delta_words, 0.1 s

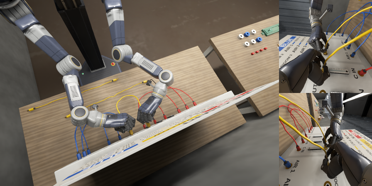R 17 649 19, 59 57 -57, 80 -34 50, 0, tips 19 38 104, 19 56 107, 7 45 65, -10 42 58, -22 41 53. L 93 649 53, 10 60 -79, 86 34 38, 0, tips 19 -37 104, 19 -56 107, 6 -45 65, -10 -42 58, -21 -41 52. Base. Camera 868, 8 95 30, 100 -9 0

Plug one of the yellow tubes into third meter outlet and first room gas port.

R right 2 up 1 near 18 cw 1t499505499i501496498m500500499r499501498l500501498 L right 9 down 2 near 13 tipaway 0t500494498i501506497m500499499r499499498l500500499 B500500500
